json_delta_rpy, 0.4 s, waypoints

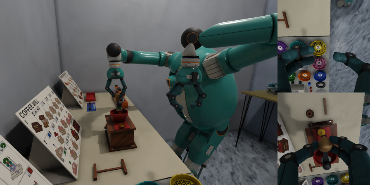R 504 17 219, -5 2 -100, -99 9 5, 19, tips 0 -17 144, 12 19 146, -12 18 146. L 316 390 253, 1 0 -100, -100 7 -1, 35, tips 0 27 130, 12 -25 131, -12 -25 131. Base. Camera 632 866 442, -28 -93 -24, -96 28 2

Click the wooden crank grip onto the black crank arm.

{"right": {"position": {"x": 4.3, "y": -1.6, "z": -0.5}, "rotation": {"roll": 0.0, "pitch": 0.0, "yaw": 3.5}, "grip": 0.03, "thumb": {"thumb_x": 0.0, "thumb_y": 27.9, "thumb_z": -14.6}, "index": {"index_x": 0.0, "index_y": -24.0, "index_z": -10.1}, "middle": {"middle_x": 0.0, "middle_y": -24.3, "middle_z": -10.5}}, "left": {"position": {"x": -0.3, "y": -0.3, "z": -0.6}, "thumb": {"thumb_x": 0.0, "thumb_y": 0.8, "thumb_z": 0.2}, "index": {"index_x": 0.0, "index_y": 0.0, "index_z": 0.1}, "middle": {"middle_x": 0.0, "middle_y": 0.2, "middle_z": 0.0}}, "base": {"forward": -0.1, "left": 0.1, "turn_left": 0.0}}
